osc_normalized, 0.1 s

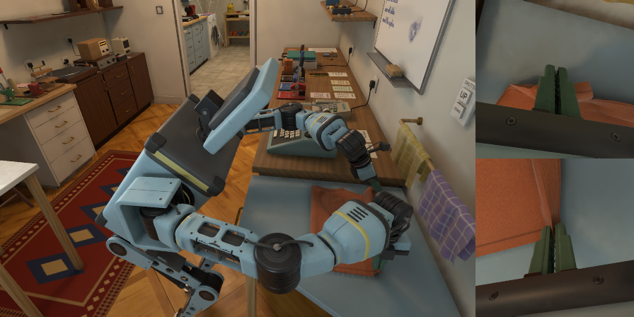R 693 -188 775, 9 0 -100, 100 0 9, 4. L 736 87 836, 58 0 -81, 0 -100 0, 3. Base. Camera 424 -732 1459, -18 82 -55, 98 19 -4

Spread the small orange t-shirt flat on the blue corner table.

[-0.012, 0.000, 0.005, 0.000, -0.030, -0.001, 0.94, -0.051, 0.003, 0.035, 0.000, -0.006, -0.007, 0.95, 0.000, 0.000, 0.000]
